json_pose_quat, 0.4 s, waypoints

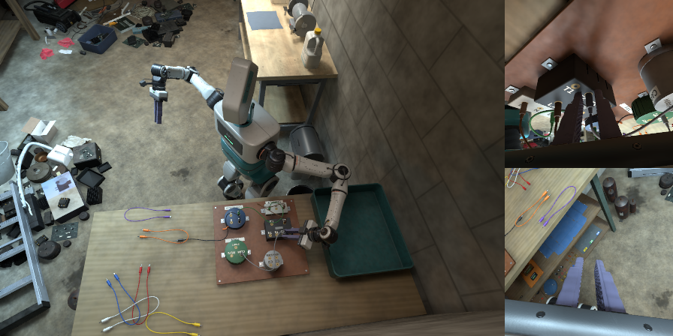R 354 -364 270, 45 36 -82, 1 -91 -40, 20. L 172 503 87, 29 -55 -78, 89 46 0, 20. Base. Camera 625 666 1411, -37 -37 -86, -77 63 6
{"right": {"position": [0.354, -0.364, 0.270], "rotation": [0.202, -0.952, 0.044, -0.224], "gripper": 0.020}, "left": {"position": [0.172, 0.503, 0.087], "rotation": [0.281, 0.492, 0.806, -0.171], "gripper": 0.020}, "base": [0.000, 0.000, 0.000]}

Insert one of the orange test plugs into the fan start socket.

{"right": {"position": [0.354, -0.364, 0.269]}, "left": {"position": [0.145, 0.559, 0.187], "rotation": [0.289, 0.512, 0.794, -0.157]}}
